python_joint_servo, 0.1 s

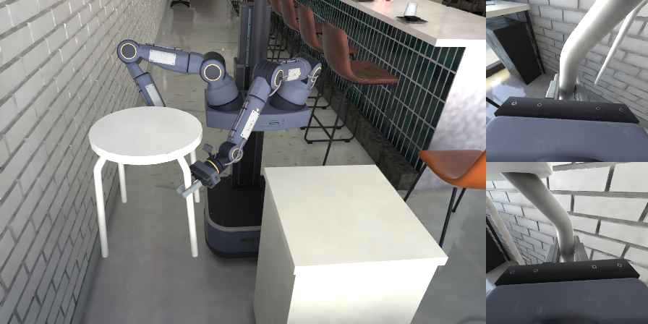R joints 93 61 27 124 -24 -95 -38, 280 -600 781, 51 -85 -9, -85 -52 9, 24. L joints -41 93 -13 58 -24 -30 8, 589 -330 756, 55 -76 -34, -82 -56 -9, 24. Torso joints 458. Camera 1589 -289 1504, -84 13 -53, 12 99 5
right.servo_j([1.628, 1.066, 0.472, 2.156, -0.422, -1.651, -0.662])
right.gripper.move(0.024)
left.servo_j([-0.721, 1.628, -0.220, 1.018, -0.415, -0.519, 0.148])
left.gripper.move(0.024)
torso.move(0.458)

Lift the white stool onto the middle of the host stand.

right.servo_j([1.626, 1.071, 0.467, 2.152, -0.424, -1.656, -0.672])
right.gripper.move(0.000)
left.servo_j([-0.726, 1.632, -0.231, 1.018, -0.403, -0.525, 0.137])
left.gripper.move(0.000)
torso.move(0.484)
